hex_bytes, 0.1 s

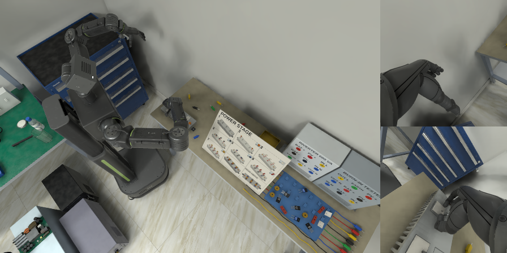R -216 1166 759, 9 99 8, -71 1 70, 11, tips 15 22 91, 15 54 91, 5 37 54, -8 35 49, -18 35 43. L -394 898 1098, 0 100 0, -84 0 -54, 81, tips 13 10 103, 18 -89 104, 3 -90 105, -11 -90 102, -24 -88 86. Base. Camera 1211, -6 88 47, 100 7 0

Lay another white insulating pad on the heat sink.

802802814800800800FFF800800800800800800800800800800800800800800800800800800800800800000800800800800800800800800800800800800800800800800800800
